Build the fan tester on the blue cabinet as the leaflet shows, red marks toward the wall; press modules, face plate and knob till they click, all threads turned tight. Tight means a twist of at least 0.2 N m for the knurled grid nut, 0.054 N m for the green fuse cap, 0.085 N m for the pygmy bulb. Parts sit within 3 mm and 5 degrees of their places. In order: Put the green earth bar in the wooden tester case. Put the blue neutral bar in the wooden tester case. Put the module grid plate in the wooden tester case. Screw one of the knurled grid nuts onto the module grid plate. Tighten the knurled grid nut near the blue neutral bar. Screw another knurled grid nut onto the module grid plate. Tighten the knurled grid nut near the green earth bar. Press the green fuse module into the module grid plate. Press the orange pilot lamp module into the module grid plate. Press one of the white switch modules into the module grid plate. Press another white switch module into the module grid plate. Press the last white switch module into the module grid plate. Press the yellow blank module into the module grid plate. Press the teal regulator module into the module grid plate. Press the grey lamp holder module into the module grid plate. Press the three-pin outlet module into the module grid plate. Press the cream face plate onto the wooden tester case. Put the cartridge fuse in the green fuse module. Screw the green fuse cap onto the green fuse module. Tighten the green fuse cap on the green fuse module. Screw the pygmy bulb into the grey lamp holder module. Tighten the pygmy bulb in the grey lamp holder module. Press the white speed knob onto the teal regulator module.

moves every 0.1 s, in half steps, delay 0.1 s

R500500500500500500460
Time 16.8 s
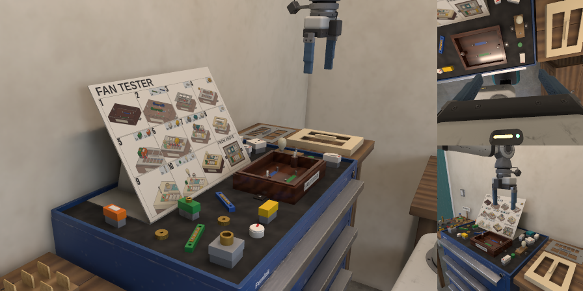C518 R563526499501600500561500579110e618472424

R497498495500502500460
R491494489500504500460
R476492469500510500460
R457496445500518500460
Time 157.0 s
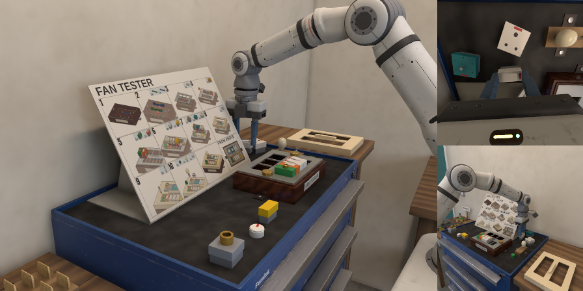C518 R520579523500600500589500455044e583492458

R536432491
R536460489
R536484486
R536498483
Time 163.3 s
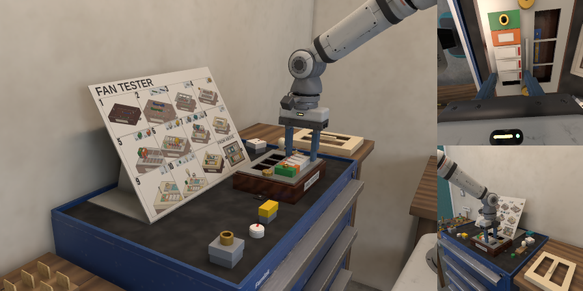C518 R552578479501600500416501554054e612473426

R500500500500500500497
hold
hold
hold
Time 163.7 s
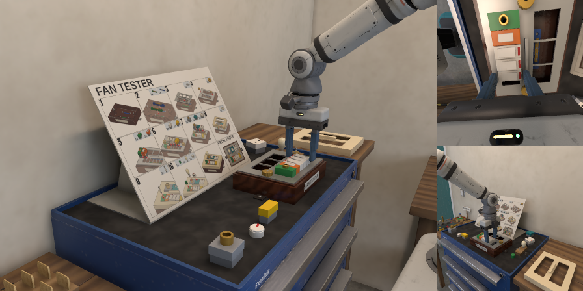C518 R552578479501600500416501554051e612473426

hold
R500486497
R497472492500494500506
R488468474500478500500
R476474451500458500500
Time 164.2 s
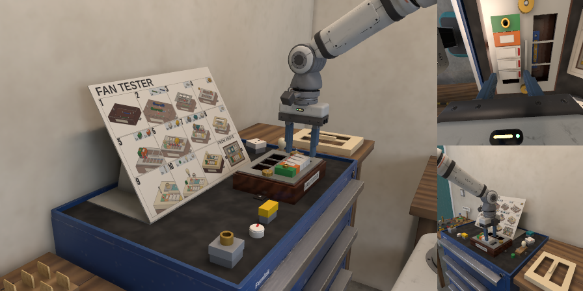C518 R551574477501600500412501548057e613472423

R461486422500436500500
R452494399500418500500
R447500389498408499500
R446500388497404500500
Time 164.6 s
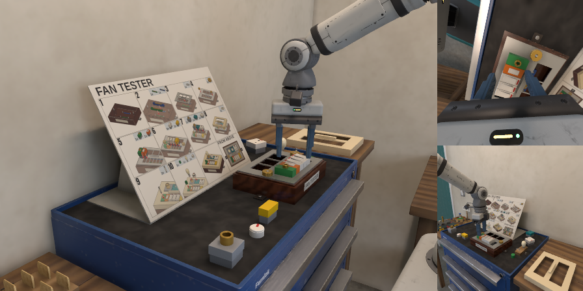C518 R541572458501600501400501496057e615472419

R446502388497404500500
R447504389499406502500
R449518396499412502500
R454534409497422500500
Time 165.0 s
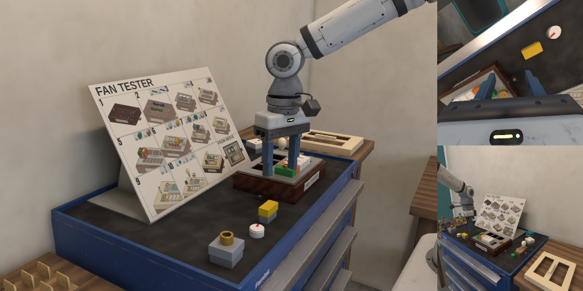C518 R530574435501600501425501434057e611472416

R470538437497446500500
R482534466499472502500
R493520486499488502500
hold
